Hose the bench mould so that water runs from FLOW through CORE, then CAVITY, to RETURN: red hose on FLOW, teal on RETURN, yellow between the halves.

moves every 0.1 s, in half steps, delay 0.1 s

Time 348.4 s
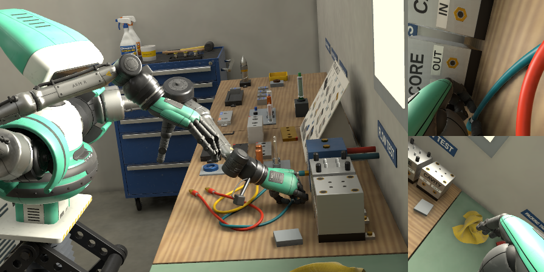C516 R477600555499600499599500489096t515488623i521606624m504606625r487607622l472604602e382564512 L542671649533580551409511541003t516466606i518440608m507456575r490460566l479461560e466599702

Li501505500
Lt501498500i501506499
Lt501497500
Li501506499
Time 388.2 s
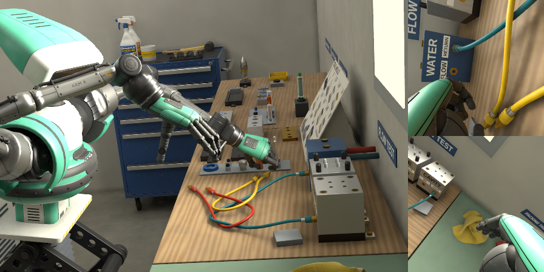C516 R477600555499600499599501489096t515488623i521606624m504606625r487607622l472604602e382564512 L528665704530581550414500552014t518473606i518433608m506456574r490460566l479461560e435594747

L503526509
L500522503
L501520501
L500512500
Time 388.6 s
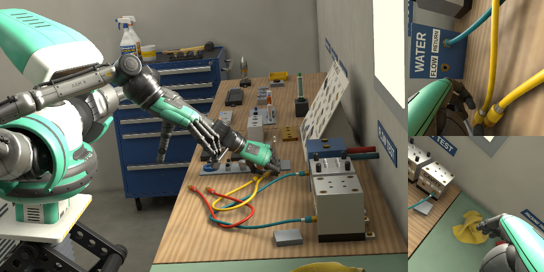C516 R477600555499600499599500489096t515488623i521606624m504606625r487607622l472604602e382564512 L529669706531581551414500552014t518473606i518432608m506456574r490460566l479461560e436596746

hold
hold
Lt500498500i500503500
L500500500t500495500i500505500
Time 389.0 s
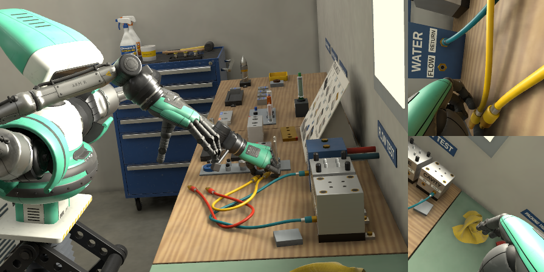C516 R477600555499600499599500489096t515488623i521606624m504606625r487607622l472604602e382564512 L529671706531581551414500552014t518473606i518432608m506456574r490460566l479461560e436596746

Li500505500
Li500505500
Li501505500
Lt500499500i501505500
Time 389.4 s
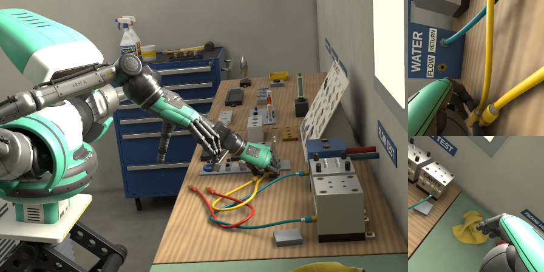C516 R477600555499600499599501489096t515488623i521606624m504606625r487607622l472604602e382564512 L529671706531581551414500552007t518469606i518438608m506456574r490460566l479461560e436596746

Li500501500
Lt500498499i500503498m500500499r500500499l500500499
Lt501493497i501507496m500500497r500500497l500500497
Lt501490495i502510494
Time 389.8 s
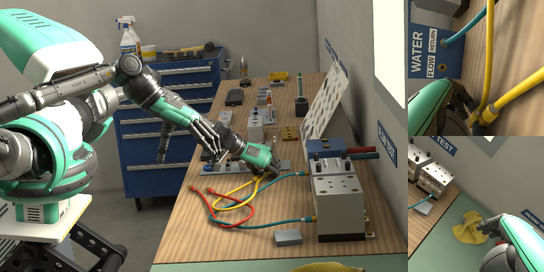C516 R477600555499600499599501489096t515488623i521606624m504606625r487607622l472604602e382564512 L529671706531581551414500552004t517468606i518440608m507456574r490460566l479461559e436596746

Lm500500497r500500497
Lt501489495i502512494m500500497r500500497l501499498
Lt501493497i502509496m500500497r500500497l501499498
Lt500496499i501506498m500500497r500500497l501499498
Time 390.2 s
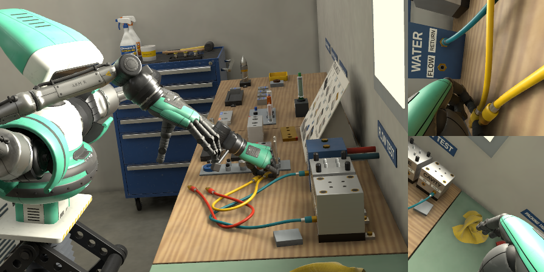C516 R477600555499600499599500489096t515488623i521606624m504606625r487607622l472604602e382564512 L529671706531581551414500552003t518467606i518441608m507456570r490460562l479460556e436596746

Lt500496498m500500497r500500497l500500498
L501498499m500500497l500500498
L510492496i501506497m500500497r500499497l500500498
L519484490
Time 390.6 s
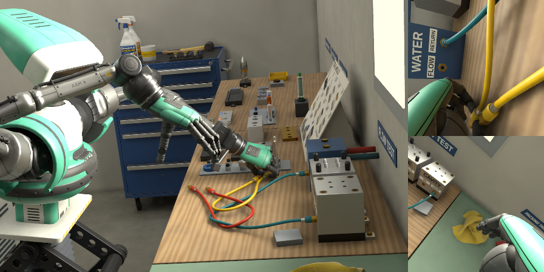C516 R477600555499600499599500489096t515488623i521606624m504606625r487607622l472604602e382564512 L529671706531581551414500552003t518467606i518441608m507456566r490460559l479460553e436596746

L527484485m500499498l500499498
L531492481499498501500
L530504482m500499498r499499499
L523512486500500500500t500497499i501505498m500500499
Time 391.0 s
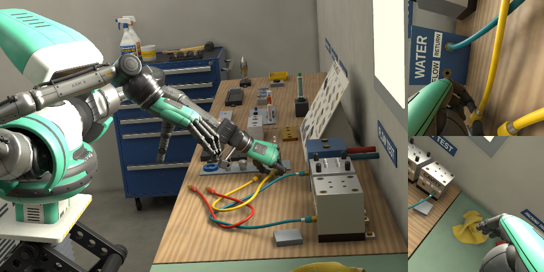C516 R477600555499600499599500489096t515488623i521606624m504606625r487607622l472604602e382564512 L534669703530581551414500551004t518467606i518441608m507455564r490459557l478459551e440595743

L511510492t500499499i500502499m500501500r500499500
Lt500501500i500499500r501501501l500500501
Lt500502500m500500501
Lt500503500i500498500
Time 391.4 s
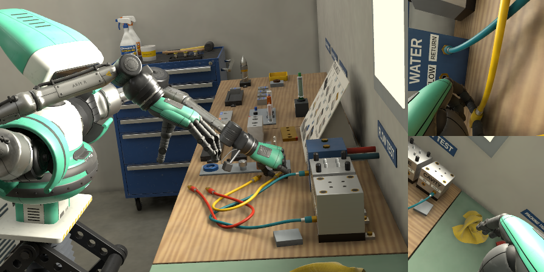C516 R477600555499600499599501489096t515488623i521606624m504606625r487607622l472604602e382564512 L537671701530581551414500551005t518468606i518440609m507456563r491459557l478459552e444596740

L500500500t500503500i500497499
Lt500505500i499493500m500500502r500500501l500501501
Li499494500m500501505r499500503l500500502
Li499496500m500501507r499501504l501502505
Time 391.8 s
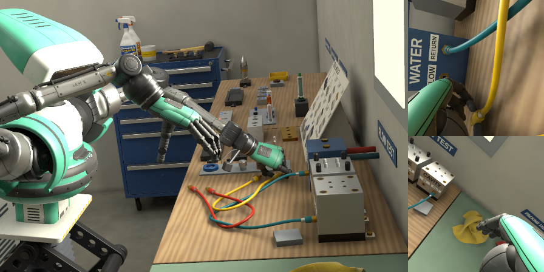C516 R477600555499600499599501489096t515488623i521606624m504606625r487607622l472604602e382564512 L537671701530581551414500551012t518472606i518435608m507456565r491460558l478459553e444596740

Lm500501507r499500506l500500503
Lm500500505l500500503
Lm500500503r500499503l500500502
Lr500500502
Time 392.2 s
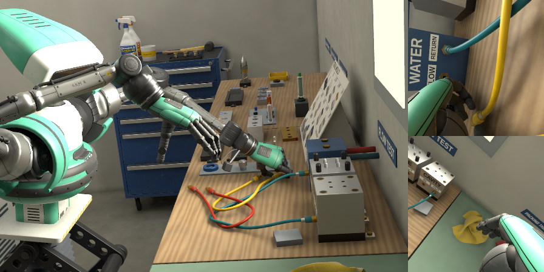C516 R477600555499600499599501489096t515488623i521606624m504606625r487607622l472604602e382564512 L537671701530581551414500551014t518474606i517433608m507457573r490460564l478459557e444596740

Lr500500502
Lm500500501l500500501
hold
hold
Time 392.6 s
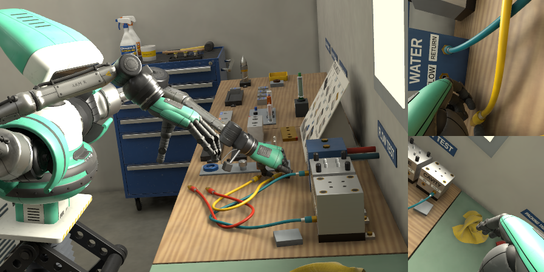C516 R477600555499600499599501489096t515488623i521606624m504606625r487607622l472604602e382564512 L537671701530581551414500551014t518474606i517432608m507457574r490460566l478460558e444596740

Ll501501501
L500488500t499497500i500502500
L499466499500502500500t500496499i501504499m500500499r500500499l501501500
L492452491500512500500t500498500i501502500m499500500r501500500l500500501
